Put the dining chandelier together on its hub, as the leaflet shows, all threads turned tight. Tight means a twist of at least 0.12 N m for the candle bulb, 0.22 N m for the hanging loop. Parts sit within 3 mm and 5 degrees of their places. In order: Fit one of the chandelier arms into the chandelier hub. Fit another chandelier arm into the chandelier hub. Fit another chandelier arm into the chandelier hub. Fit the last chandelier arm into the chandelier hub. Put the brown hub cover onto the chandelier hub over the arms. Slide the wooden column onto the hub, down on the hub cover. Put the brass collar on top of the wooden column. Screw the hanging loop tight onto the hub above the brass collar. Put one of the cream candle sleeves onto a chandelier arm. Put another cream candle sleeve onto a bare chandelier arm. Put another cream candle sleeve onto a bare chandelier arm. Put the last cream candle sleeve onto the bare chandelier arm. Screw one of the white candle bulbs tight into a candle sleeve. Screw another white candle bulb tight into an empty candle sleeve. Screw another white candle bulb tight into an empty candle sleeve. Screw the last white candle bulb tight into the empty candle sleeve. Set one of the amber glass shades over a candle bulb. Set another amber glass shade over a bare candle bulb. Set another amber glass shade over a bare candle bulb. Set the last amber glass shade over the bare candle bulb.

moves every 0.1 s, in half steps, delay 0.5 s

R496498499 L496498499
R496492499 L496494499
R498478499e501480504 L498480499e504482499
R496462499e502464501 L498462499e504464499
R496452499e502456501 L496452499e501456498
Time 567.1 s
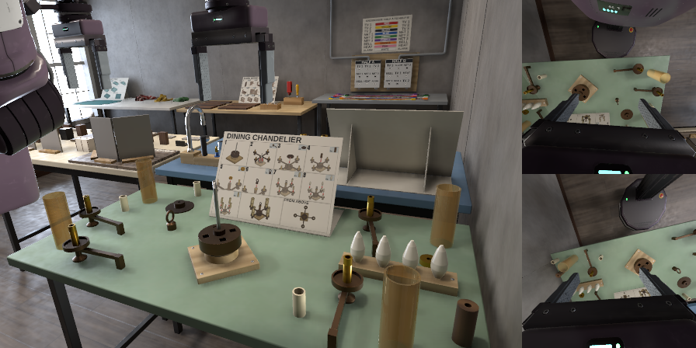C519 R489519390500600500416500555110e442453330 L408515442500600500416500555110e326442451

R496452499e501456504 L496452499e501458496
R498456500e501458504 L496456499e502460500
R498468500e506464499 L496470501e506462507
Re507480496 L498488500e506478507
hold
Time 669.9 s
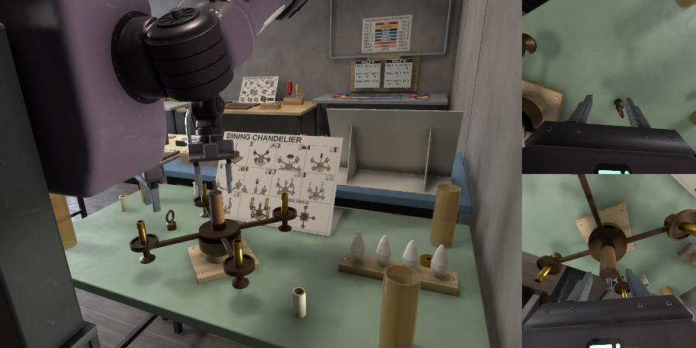C519 R468579453503595470599500511061e513470432 L415606487499600499441500581059e348508487

R590522488498568500500e567532436
R586528489500568498500
R582530490500566498500e559552432
R584530490500566500500e553558429
R586530489500568500500
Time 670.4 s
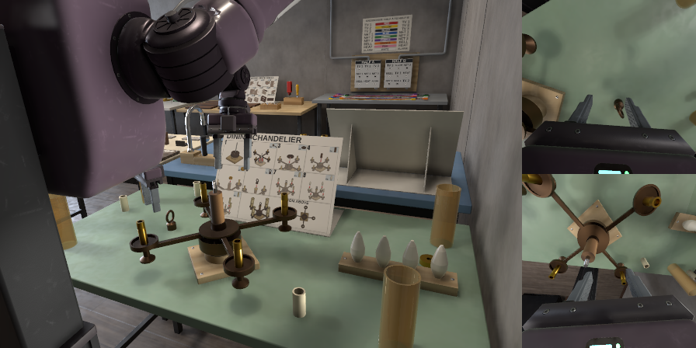C519 R485568450490595471595500468061e530467415 L415606486499600499441500581059e348508487

R586530489500568500500
R584528492500566500500e526550432
R585530494498566500500e520550439
R587530493498566500500
R587528493500568498500
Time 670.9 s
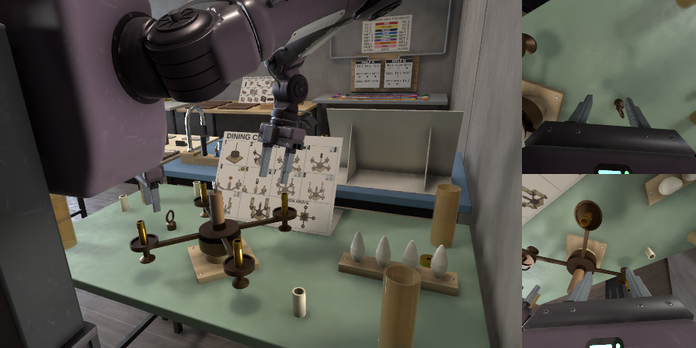C519 R508576448473595482556500417061e546480394 L415606486499600499441500581059e348508487

R587528493501568498500
R587528495502566500500e502536458
R589528494500566500500e502534467
R589528493500568500500e499522471
R589528493500568500500
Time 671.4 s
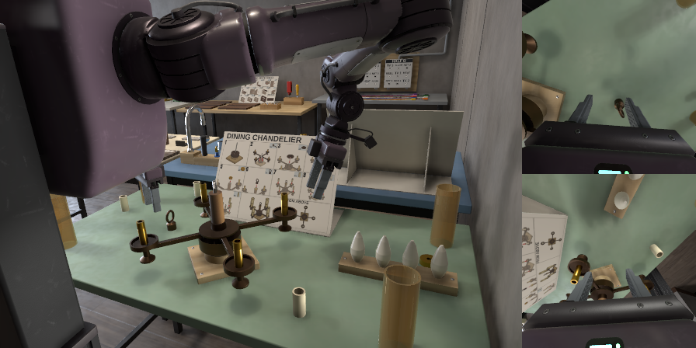C519 R533585446467594501495499400061e551492375 L415606486499600499441500581059e348508487

R589528493500566500500
R591528492501566498500
R591528492501568498500
R591528492502568500500
R590532490502566500500
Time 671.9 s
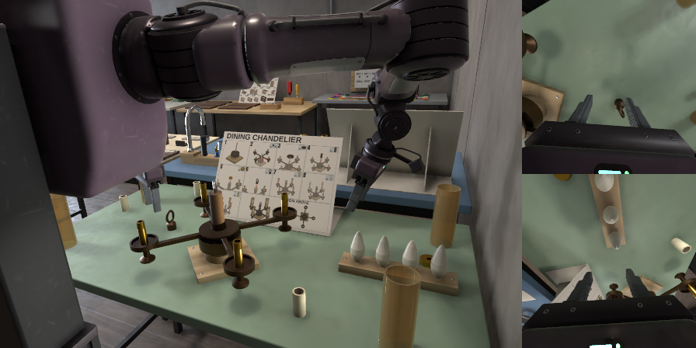C519 R558593445474594521436499423061e551499365 L415606486499600499441500581059e348508487

R586542491500566498500
R580550491500562498500
R562556493502550500500
R544558493502538500500
R522552497500526498500e502520541
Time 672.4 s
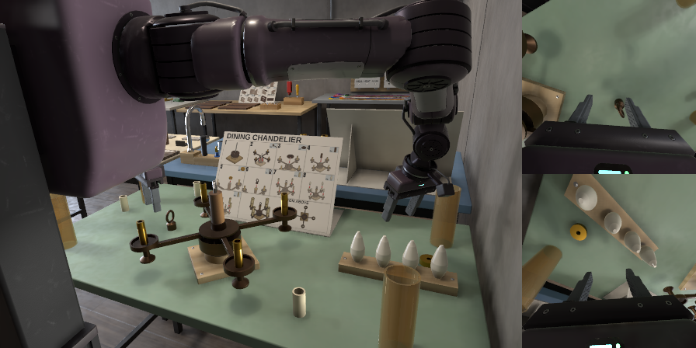C519 R584602442492594533403499477061e550502364 L415606486499600499441500581059e348508487

R506540499500516498500
R500518500
hold
hold
hold
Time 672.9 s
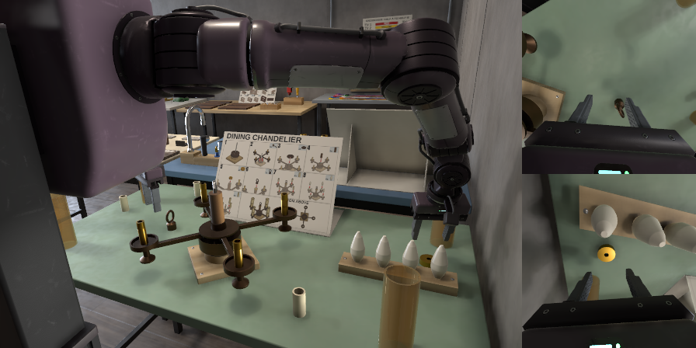C519 R599618441506594533402499520061e551508372 L415606486499600499441500581059e348508487

hold
R494496501
hold
hold
R496496499
hold
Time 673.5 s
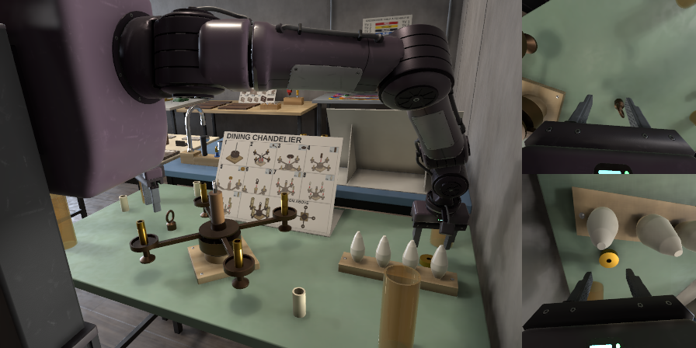C519 R600620441508594533403500523061e551509374 L415606486499600499441500581059e348508487

hold
R498512499
R498526499
R498534499
R498536499
R497532497
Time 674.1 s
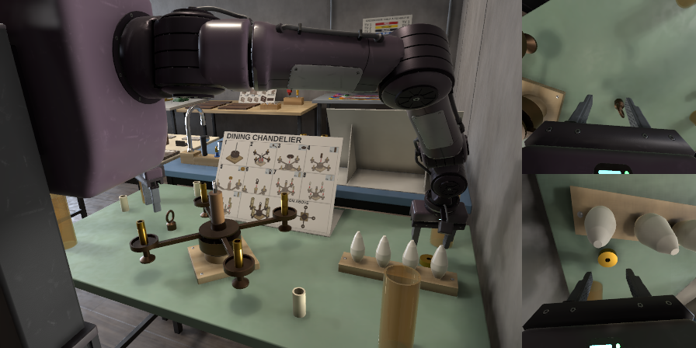C519 R599620441508594533403500523061e551508373 L415606486499600499441500581059e348508487

R498522499
R498510499
hold
hold
hold
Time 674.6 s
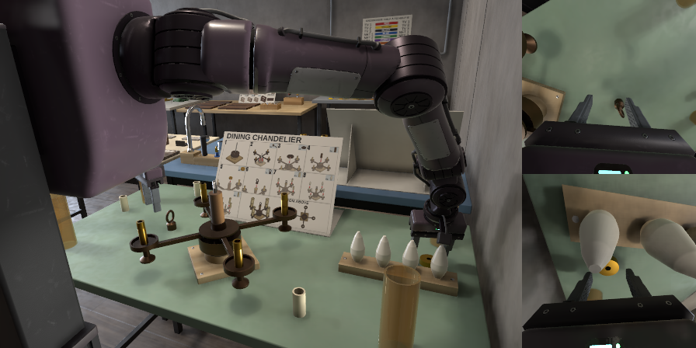C519 R599628441507594533403500523061e550514378 L415606486499600499441500581059e348508487

R498498499500500500460
R498498499500500500460
R498498499500500500460
hold
R498496499500500500460
R496496499500500500460
hold
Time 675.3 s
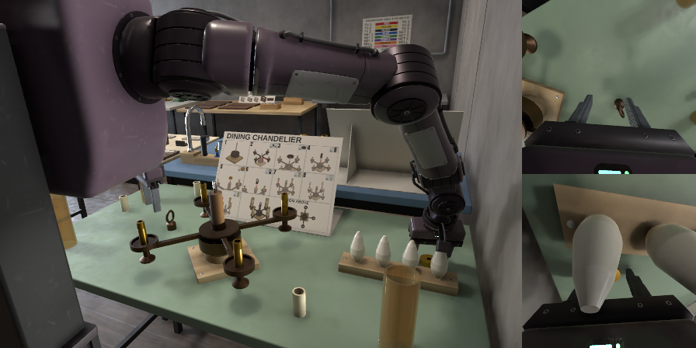C519 R599631441507594533403500523061e550515379 L415606486499600499441500581059e348508487

hold
R498490499
R498476499
R498458499
R498440499502498500500
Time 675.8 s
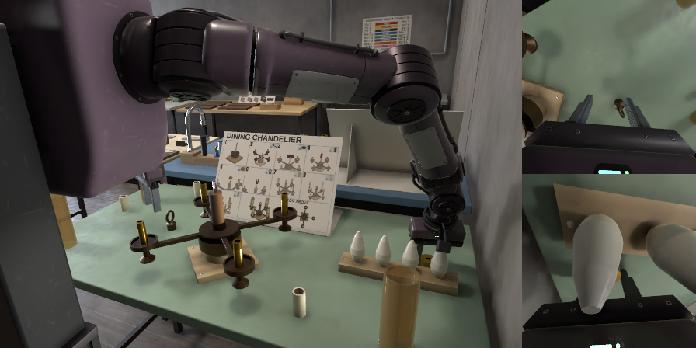C519 R599631441507594533403499523041e550515379 L415606486499600499441500581059e348508487

R489424499500490500500
R476410502500482500500
R456408505500476500500
R435416506500468500500
R418430508500464500500
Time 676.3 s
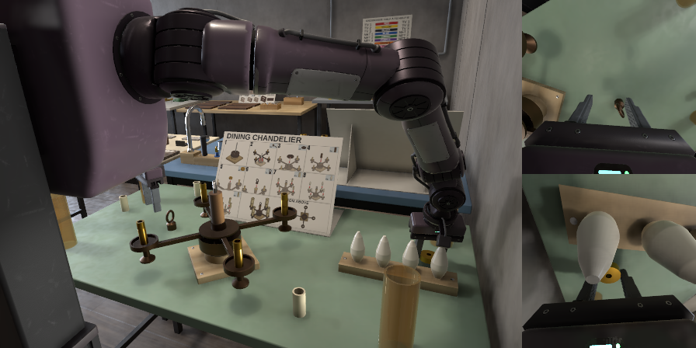C519 R599625441507594533403500523041e551510374 L415606486499600499441500581059e348508487

R404446511500462500500
R396458511498460500500
R393464510498462500500
R393466510500462502500
R393468510500462502500
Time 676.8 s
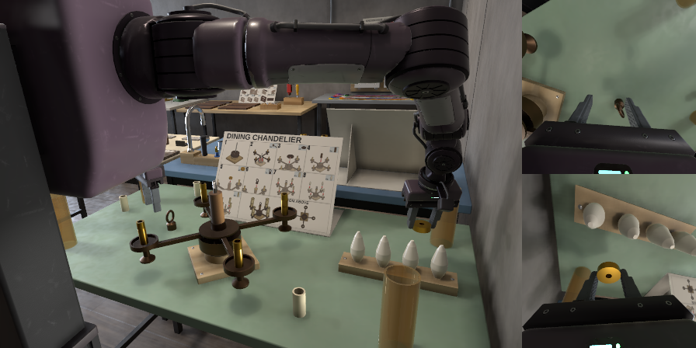C519 R588602442501594534400500501041e550503360 L415606486499600499441500581059e348508487

R393468510500462500500
R393470508500462500500
R393470508500462502500
R393468510500462502500e506488525 Le503500503
R393468510500462500500e508484533
